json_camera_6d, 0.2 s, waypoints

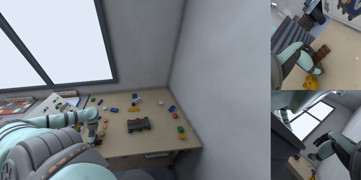R 208 373 263, -41 -6 91, -30 -93 -20, 35, tips 13 16 104, 18 63 106, 4 64 105. L -263 346 589, 6 78 62, -10 -62 78, 22, tips 14 -15 90, 14 -64 91, 5 -37 62. Base. Head 40 35. Camera 622, -5 -78 -63
{"right": {"position": [0.208, 0.373, 0.263], "rotation": [-0.859, 0.355, -0.368, -0.301, -0.933, -0.197], "gripper": 0.035, "thumb": [0.013, 0.016, 0.104], "index": [0.018, 0.063, 0.106], "middle": [0.004, 0.064, 0.105]}, "left": {"position": [-0.263, 0.346, 0.589], "rotation": [-0.993, 0.106, -0.044, -0.101, -0.617, 0.781], "gripper": 0.022, "thumb": [0.014, -0.015, 0.090], "index": [0.014, -0.064, 0.091], "middle": [0.005, -0.037, 0.062]}, "base": [0.000, 0.000, 0.000], "head": [0.698, 0.612]}

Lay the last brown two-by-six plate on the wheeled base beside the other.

{"right": {"position": [0.208, 0.373, 0.262], "rotation": [-0.859, 0.354, -0.369, -0.301, -0.934, -0.195], "gripper": 0.035, "thumb": [0.013, 0.015, 0.104], "index": [0.018, 0.063, 0.106], "middle": [0.004, 0.064, 0.105]}, "left": {"position": [-0.263, 0.346, 0.588], "rotation": [-0.993, 0.106, -0.045, -0.101, -0.617, 0.780], "gripper": 0.019, "thumb": [0.014, -0.018, 0.090], "index": [0.014, -0.060, 0.091], "middle": [0.005, -0.037, 0.063]}, "base": [0.000, 0.000, 0.000], "head": [0.697, 0.612]}
